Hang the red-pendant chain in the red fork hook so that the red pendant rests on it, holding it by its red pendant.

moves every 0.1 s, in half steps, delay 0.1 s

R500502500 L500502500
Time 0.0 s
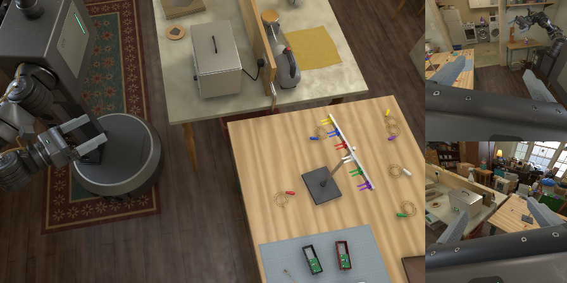C564 R423688355578515561561461431110e314716312 L458680483497511401404528505110e434719590

B503500505
B512500519
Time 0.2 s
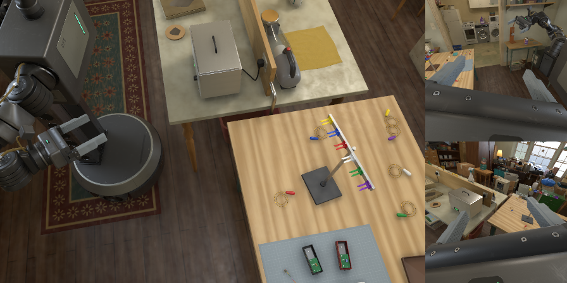C564 R423688355578515561561461431110e314716312 L458680483497511401404528505110e434719590

B524501537
R511504502 L508506504 B534502553
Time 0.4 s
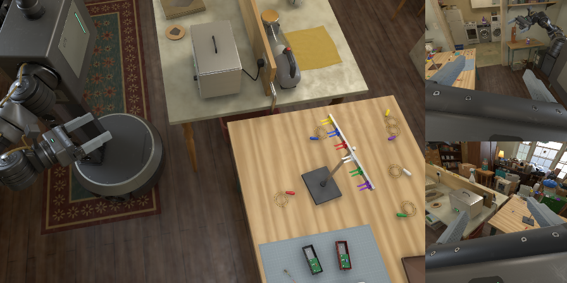C564 R428688358576514563563461433110e318716311 L459680487501511401404528502110e434719592

B540502562
R508504507 B542502564
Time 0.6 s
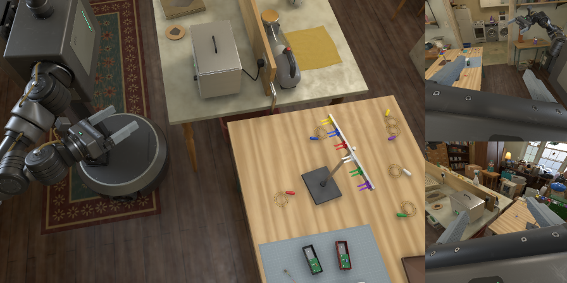C564 R451689368569515571570461440110e348716309 L467681499512511401404528492110e428719602

L494498501 B541502563
B535502554
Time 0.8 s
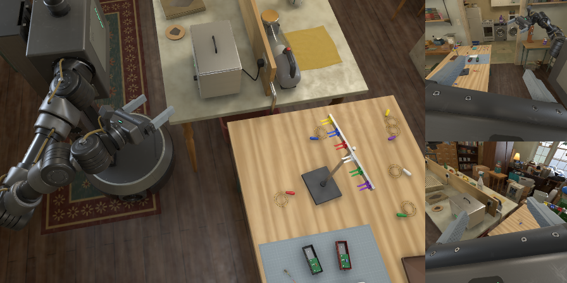C564 R470689379562515577576461447110e371717310 L474681511521511403405527483110e423719609

R480494497 B525501539
B514501521
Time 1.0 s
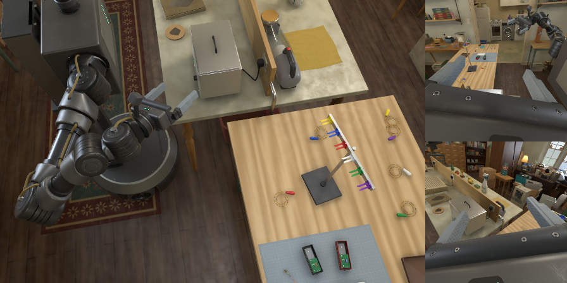C564 R479688387557515581579461452110e386717312 L474681519527511404407528477110e419719614

R494502494 L496500493
R491502490
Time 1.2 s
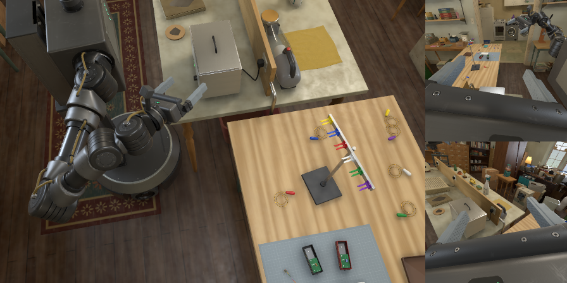C564 R481688389556515582579461453110e389717313 L475681521528511405407527476110e419719615

hold
L496500499
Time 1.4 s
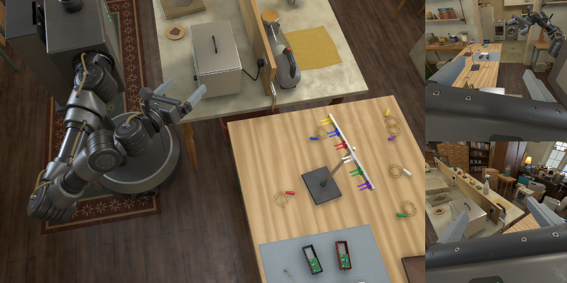C564 R480688387556515582579461453110e388717313 L474680519528511405407528476110e419719615

hold
hold
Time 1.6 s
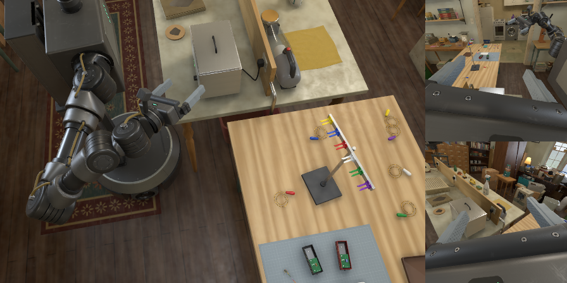C564 R480688388556515581579461453110e388717313 L475680520528511405407528476110e419719615

hold
hold
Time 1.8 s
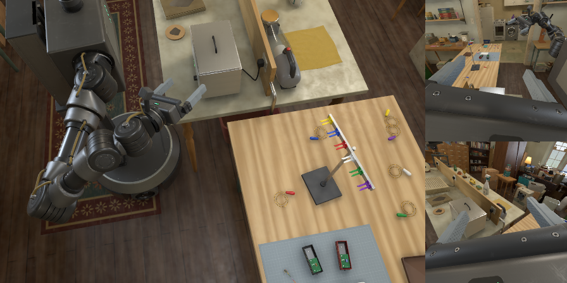C564 R481688388556515582579461453110e388717313 L475681520528511405407527476110e419719615

hold
hold
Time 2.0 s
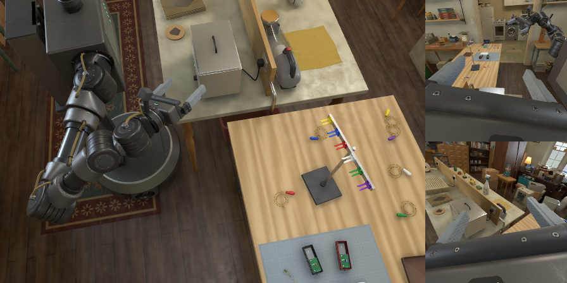C564 R480688387556515582579461453110e388717313 L475680520528511405407528476110e419719615

R504510499499502503460 B500500500
R509520495495504506460
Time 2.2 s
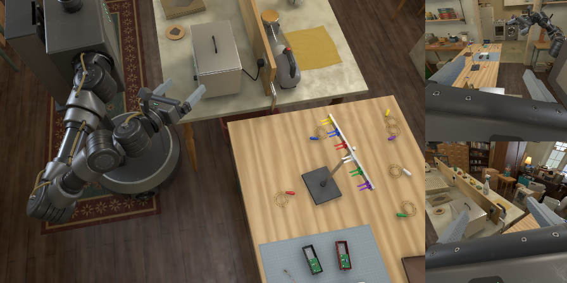C564 R480688388556515581579461453110e388717313 L475680520528511405407528476110e419719615

R518536490491508511460
R529550487486512517460
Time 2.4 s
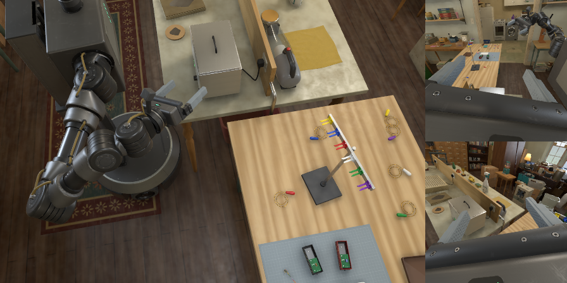C564 R482691387557518580579462452099e388716313 L475680520528511405407528476110e419719615

R539566484483518524460
R545576482481520527462
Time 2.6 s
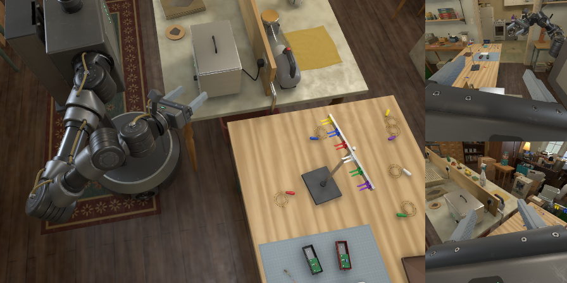C564 R487699385560529574579466449063e391712312 L475680520528511405407528476110e419719615

R546580479481520527500
R547582475481520527500
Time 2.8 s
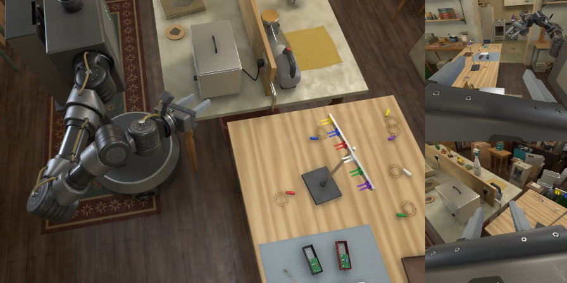C564 R491705384561537570579470447041e392710312 L475680520528511405407528476110e419719615

R546582473481522527500e568480495
R546584473483524526500e575488499
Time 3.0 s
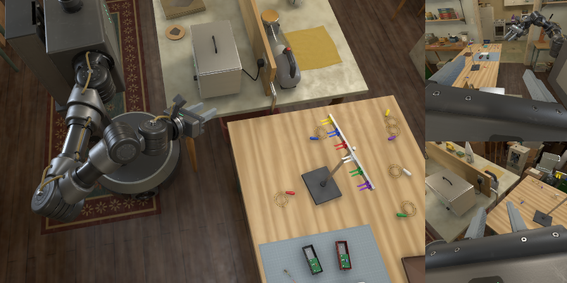C564 R496713381562548563578474443039e397707312 L475680520528511405407528476110e419719615

R548586472485524526500e578494501
R549588470485526526500e583498503
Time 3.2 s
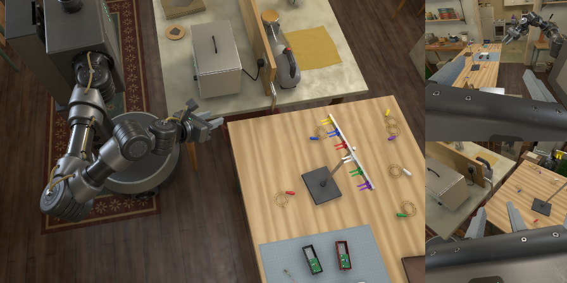C564 R502724377562559552574479437039e407705312 L475680520528511405407528476110e419719615

R549590470486528523500e582504506
R549590468486528521500e585512509
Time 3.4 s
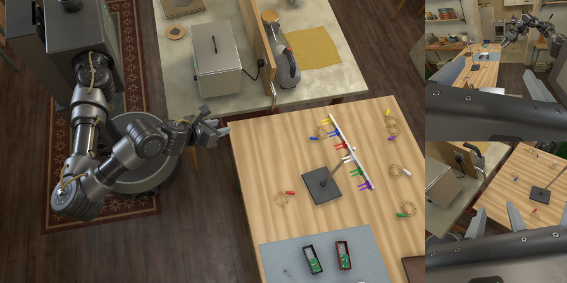C564 R506731375561565546571481432039e410705312 L475680520528511405407528476110e419719615

R550590467490530520500
R553590469491532519500
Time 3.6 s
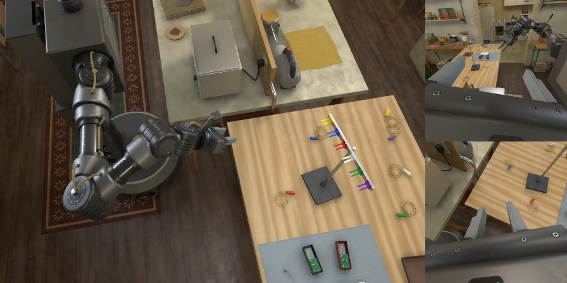C564 R513742371560572535564484425039e421707313 L475680520528511405407528476110e419719615

R555590470493532517500
R557588469493532513500
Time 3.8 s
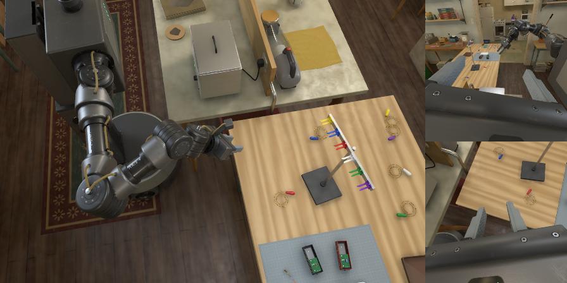C564 R517749369558576528558485420039e425708314 L475680520528511405407528476110e419719615

R559588469497534509500
R559584469499536509500
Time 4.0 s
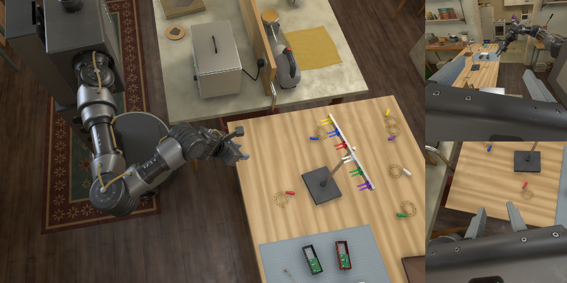C564 R524759365557579520549486414039e432710315 L475680520528511405407528476110e419719615

R560582471502538506500
R562580472503538503500
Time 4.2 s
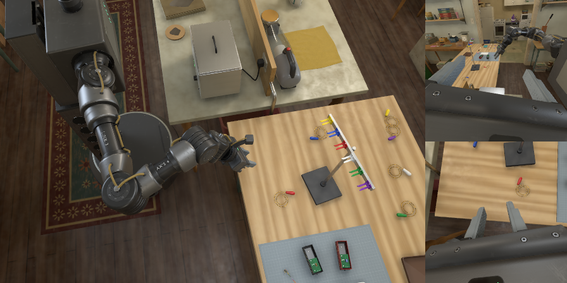C564 R532769362557581511535488407039e441715319 L475680520528511405407528476110e419719615

R562578472505538503500
R562576472504538501500
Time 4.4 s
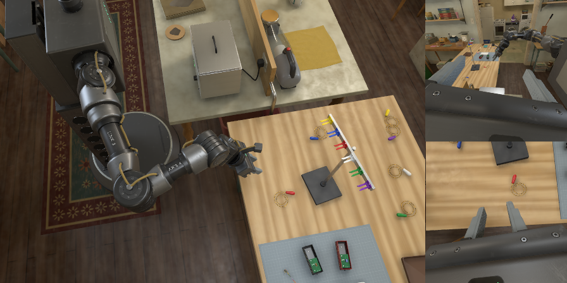C564 R536775360557582507527489404039e443717320 L475680520528511405407528476110e419719615

R562576472506538498500
R562572472507538496500
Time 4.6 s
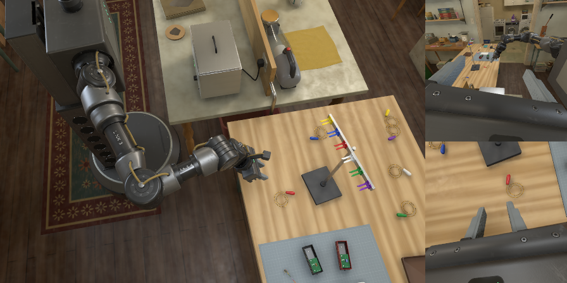C564 R543783357557582501514491401039e449721323 L475680520528511405407528476110e419719615

R559566475509536495500
R553560477509532495500
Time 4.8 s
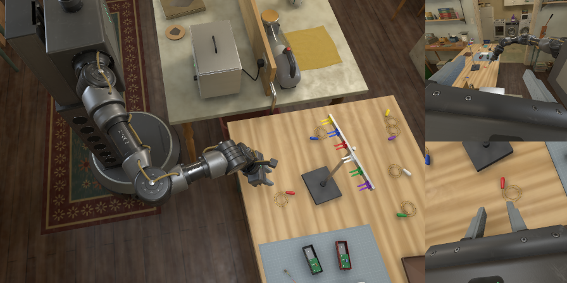C564 R551793353557582494497495400039e456728328 L475680520528511405407528476110e419719615

R545548482506526494500
R535538485505520494500
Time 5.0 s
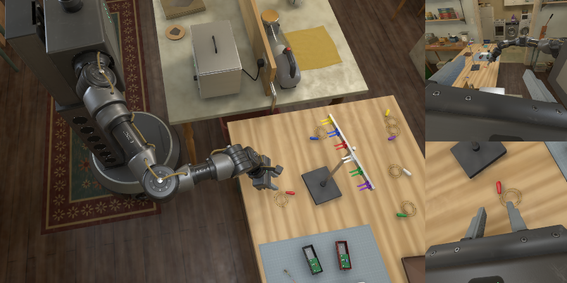C564 R555797352557582492490497401039e458730329 L475680520528511405407528476110e419719615

R522524491503514495500
R513514494503510497500
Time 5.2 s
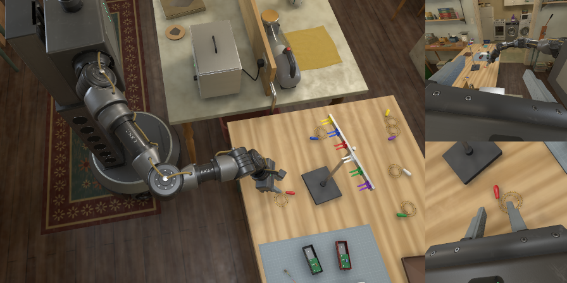C564 R559801350558581489483499402039e461733332 L475680520528511405407528476110e419719615

R505506496
hold
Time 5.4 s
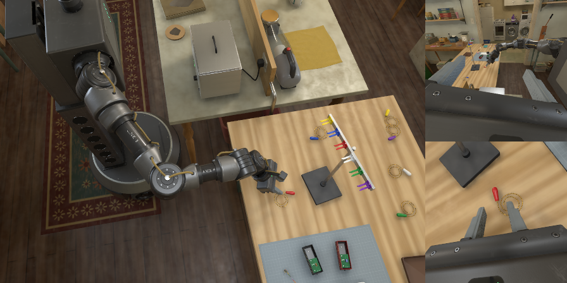C564 R559802350558581488480500402039e461734333 L475680520528511405407528476110e419719615

hold
hold
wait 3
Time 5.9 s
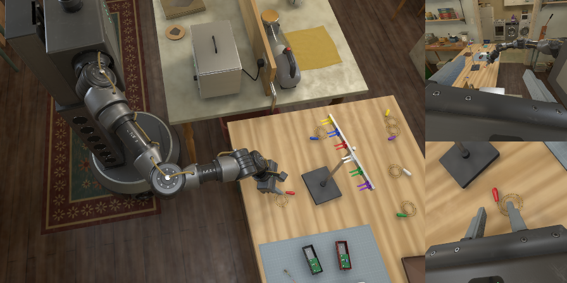C564 R560802350558580488480500402039e461734333 L475680520528511405407528476110e419719615

R496500501
hold
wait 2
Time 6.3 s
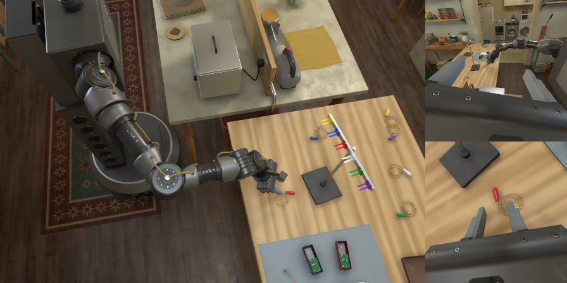C564 R559802350558580488480500402039e461734333 L475680520528511405407528476110e419719615

R504506499500500500492
R513512496
R525522494500498500500
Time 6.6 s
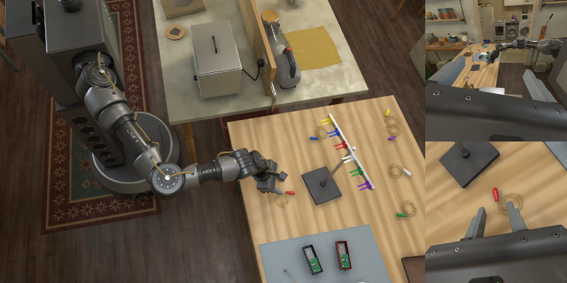C564 R560802350558581488480500402037e462734333 L475680520528511405407528476110e419719615

R536530493
R542536493
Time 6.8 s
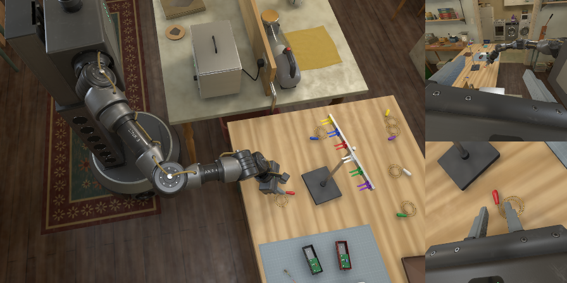C564 R562804349558581489481500402031e463735335 L475680520528511405407528476110e419719615

R541534491
R536530493
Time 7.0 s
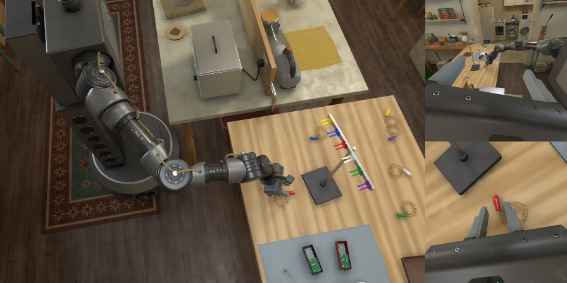C564 R567808348558581489481500402031e467738339 L475680520528511405407528476110e419719615

R526526496
R518518496
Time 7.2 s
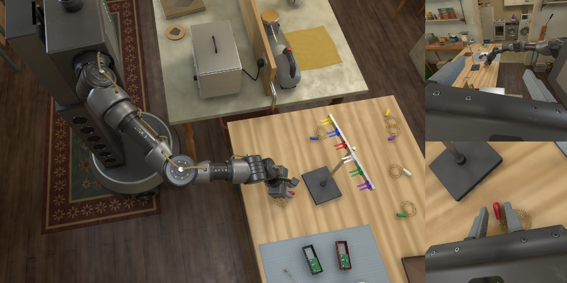C564 R571811348558581489481500402031e470740343 L475680520528511405407528476110e419719615

R508512498
hold
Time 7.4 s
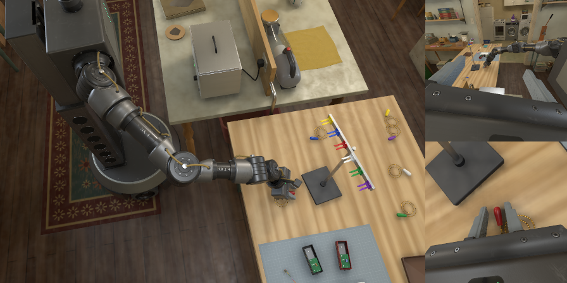C564 R573813347558581489481500402031e472741345 L475680520528511405407528476110e419719615

hold
R500506500500498500500
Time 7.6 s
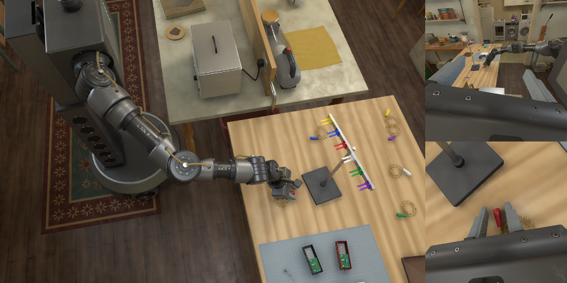C564 R574814347558581489481500402031e472741346 L474680520528511405407528476110e419719615

hold
hold
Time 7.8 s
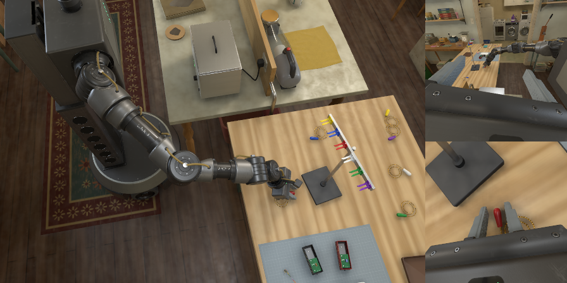C564 R574814347558581489482500402031e472741346 L474680520528511405407528476110e419719615

R497504499500500500496
R497502499500500500469
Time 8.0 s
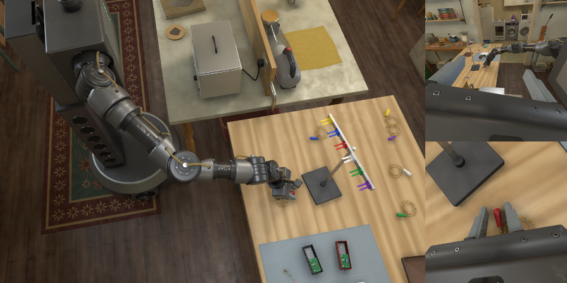C564 R574814347558581489482500402031e472741346 L474680520528511405407528476110e419719615

hold
hold
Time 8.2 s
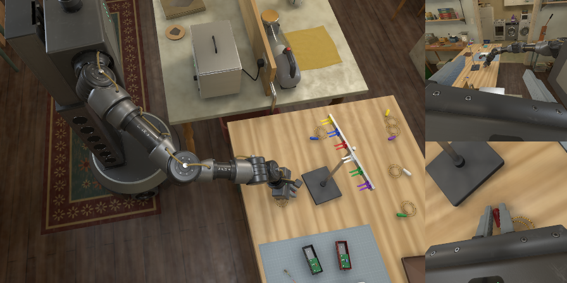C564 R574814347558581490482500402013e472741345 L475680520528511405407528476110e419719615

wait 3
R498490501
R501474502498498501500
